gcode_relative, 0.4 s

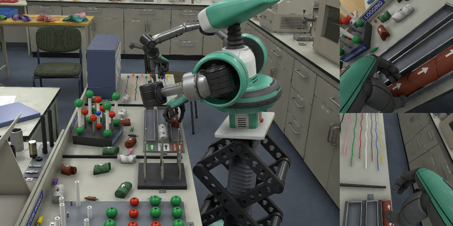R 479 -254 983, -6 0 -100, -12 -99 1, 42, tips 15 19 125, 24 76 125, 6 75 126, -10 40 66, -22 39 60. L 332 -119 831, -1 -1 -100, -91 -42 1, 33, tips 15 -22 125, 23 -71 125, 6 -70 125, -10 -43 56, -22 -42 51. Base. Camera -302 1600 1562, 33 -87 -36, -93 -37 3

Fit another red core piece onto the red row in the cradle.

T1 G91 G1 X0.0 Y0.0 Z0.0 A0.0 B0.0 C0.0 S42.1
T2 G91 G1 X0.0 Y0.0 Z0.0 A0.0 B0.0 C0.0 S42.7
T2 M100 (thumb) -0.1 3.4 0.1
T2 M100 (index) 0.1 -3.2 0.0
T2 M100 (middle) -0.3 -5.1 0.4
